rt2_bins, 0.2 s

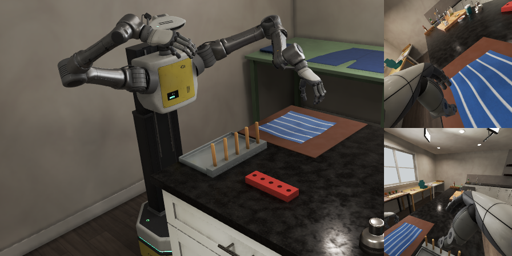R 563 -282 1373, 18 61 -77, 96 6 27, 71, tips 11 7 134, 25 95 136, 6 95 135, -11 95 131. L 707 307 1017, -1 0 -100, -100 4 1, 47, tips 13 -19 134, 25 -82 135, 7 -82 135, -11 -83 131. Base. Camera 1855 -1336 1791, -71 57 -40, 66 74 -11

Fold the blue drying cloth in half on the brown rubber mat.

0 126 109 111 87 138 123 80 128 128 128 128 128 128 128 128 128 128 128 128 128 128 128 128 128 128 139 128 128 128 128 128 128 128 128 128 128 128 128 128 128 128
